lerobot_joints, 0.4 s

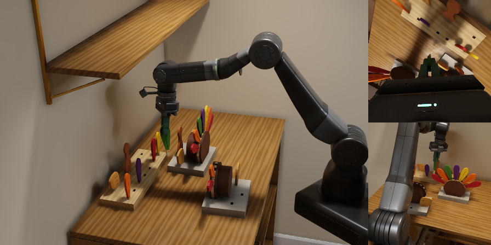R joints -37 49 50 10 79 -36, 592 373 215, -8 16 -98, 94 -32 -13, 7. Torso joints 456. Base. Camera -725 1341 1046, 70 -56 -44, -63 -77 -2
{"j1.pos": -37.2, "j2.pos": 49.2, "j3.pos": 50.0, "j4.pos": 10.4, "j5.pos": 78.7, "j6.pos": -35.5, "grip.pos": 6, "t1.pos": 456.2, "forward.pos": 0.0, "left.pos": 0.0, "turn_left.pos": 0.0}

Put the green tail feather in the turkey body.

{"j1.pos": -38.1, "j2.pos": 42.7, "j3.pos": 58.8, "j4.pos": 10.3, "j5.pos": 76.1, "j6.pos": -8.0, "grip.pos": 0, "t1.pos": 456.2, "forward.pos": -0.1, "left.pos": 0.0, "turn_left.pos": 0.0}
